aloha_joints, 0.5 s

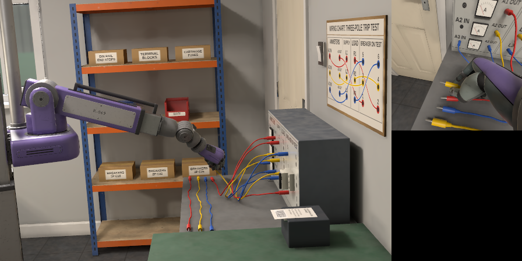R joints 10 71 48 24 -31 14, 686 -38 855, 20 47 -86, 87 -48 -6, 0, tips 15 36 122, 16 59 122, 7 33 73, -8 28 66, -16 30 58. Torso joints 697. Base. Camera -71 -1974 1391, 32 93 -18, 94 -34 -5
[0.181, 1.243, 0.048, 0.410, -0.543, 0.248, 0.00, 0.015, 0.036, 0.122, 0.016, 0.059, 0.122, 0.007, 0.033, 0.073, -0.008, 0.028, 0.066, -0.016, 0.030, 0.058, 0.697, 0.000, 0.000, 0.000]

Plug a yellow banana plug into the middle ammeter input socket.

[0.063, 1.331, 0.069, -0.280, -0.634, 1.280, 0.00, 0.017, 0.053, 0.115, 0.019, 0.043, 0.117, 0.007, 0.032, 0.070, -0.008, 0.029, 0.062, -0.016, 0.031, 0.058, 0.697, 0.000, 0.000, 0.000]
